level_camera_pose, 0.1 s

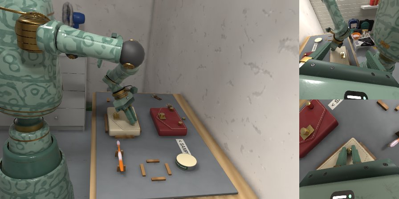R -7 558 979, 52 83 -18, -32 0 -95, 17. L -150 366 1180, 0 31 -95, -96 26 8, 110. Base. Camera 1396, 5 41 91, 99 -12 0
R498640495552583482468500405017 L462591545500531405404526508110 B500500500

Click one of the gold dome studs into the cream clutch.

R498640495552583482468500405000 L462592545
